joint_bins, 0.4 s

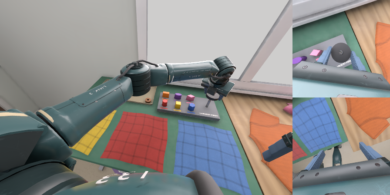R joints 106 69 -89 131 -75 98 -117, 328 -257 965, 0 0 -100, 0 -100 0, 110. L joints 86 -5 -86 52 -114 67 37, 634 -100 897, 47 -19 -86, -40 -92 -1, 59. Torso joints 314. Base. Head 24 41. Camera 106 34 1250, 69 31 -66, 41 -91 0

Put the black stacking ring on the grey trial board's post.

128 128 128 128 128 128 128 255 125 128 126 127 126 125 129 113 128 128 128 128 128 128
